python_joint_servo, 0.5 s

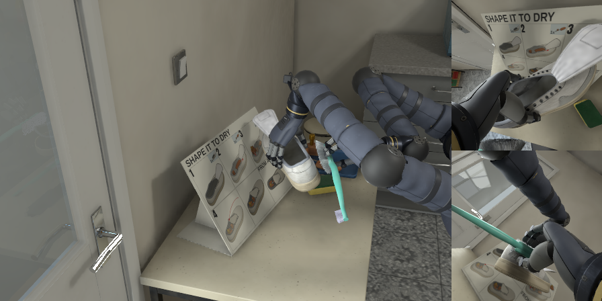R joints 118 6 -94 126 17 -103 94, 460 104 268, 88 11 -47, 43 28 86, 38, tips 15 20 124, 24 72 126, 6 73 125, -10 43 56, -22 41 51. L joints 119 15 -91 67 100 -98 81, 576 32 237, -29 -28 -91, -84 -38 39, 79, tips 18 -2 125, 20 -99 126, 4 -93 126, -13 -93 122, -27 -95 107. Torso joints 504. Camera 485 1271 905, 19 -86 -47, -98 -20 -4
right.servo_j([2.059, 0.098, -1.648, 2.206, 0.305, -1.804, 1.649])
right.gripper.move(0.038)
right.move_thumb(0.015, 0.020, 0.124)
right.move_index(0.024, 0.072, 0.126)
right.move_middle(0.006, 0.073, 0.125)
right.move_ring(-0.010, 0.043, 0.056)
right.move_little(-0.022, 0.041, 0.051)
left.servo_j([2.069, 0.262, -1.583, 1.169, 1.750, -1.702, 1.410])
left.gripper.move(0.079)
left.move_thumb(0.018, -0.002, 0.125)
left.move_index(0.020, -0.099, 0.126)
left.move_middle(0.004, -0.093, 0.126)
left.move_ring(-0.013, -0.093, 0.122)
left.move_little(-0.027, -0.095, 0.107)
torso.move(0.504)

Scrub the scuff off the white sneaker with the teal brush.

right.servo_j([2.164, 0.343, -1.496, 2.344, 0.475, -1.730, 1.544])
right.gripper.move(0.023)
right.move_thumb(0.019, 0.054, 0.113)
right.move_index(0.022, 0.054, 0.121)
right.move_middle(0.005, 0.056, 0.119)
right.move_little(-0.021, 0.041, 0.051)
left.servo_j([2.070, 0.266, -1.582, 1.172, 1.750, -1.700, 1.413])
left.gripper.move(0.063)
left.move_thumb(0.018, -0.044, 0.118)
left.move_index(0.020, -0.089, 0.128)
left.move_middle(0.005, -0.079, 0.125)
left.move_ring(-0.013, -0.088, 0.122)
